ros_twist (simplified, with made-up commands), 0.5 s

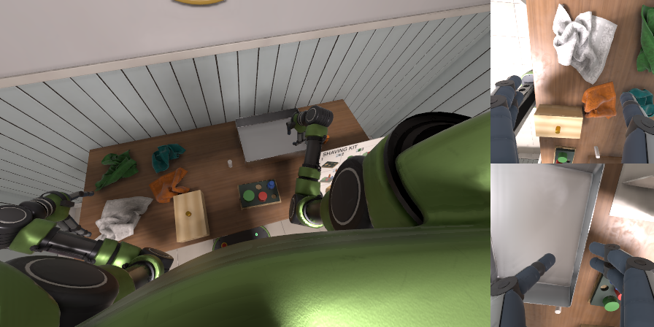R 494 -399 193, 0 1 -100, -98 -17 0, 45, tips 0 -32 145, 12 31 147, -12 31 147. L 369 488 289, 0 0 -100, 100 -8 0, 126, tips 0 75 145, 12 -74 147, -12 -74 147. Base. Camera 91 -18 935, 41 -13 -90, -31 -95 0

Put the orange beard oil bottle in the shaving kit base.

right_twist: {linear: {x: 0.052, y: -0.188, z: -0.001}, angular: {x: 0.00, y: 0.00, z: 0.00}}
right_gripper: {position: 0.046}
right_thumb: {thumb_x: 0.000, thumb_y: 0.000, thumb_z: 0.000}
right_index: {index_x: 0.000, index_y: 0.000, index_z: 0.000}
right_middle: {middle_x: 0.000, middle_y: 0.000, middle_z: 0.000}
left_twist: {linear: {x: 0.000, y: -0.001, z: 0.000}, angular: {x: 0.00, y: 0.00, z: 0.00}}
left_gripper: {position: 0.126}
left_thumb: {thumb_x: 0.000, thumb_y: 0.000, thumb_z: 0.000}
left_index: {index_x: 0.000, index_y: 0.000, index_z: 0.000}
left_middle: {middle_x: 0.000, middle_y: 0.000, middle_z: 0.000}
cmd_vel: {linear: {x: 0.000, y: 0.000}, angular: {z: 0.000}}
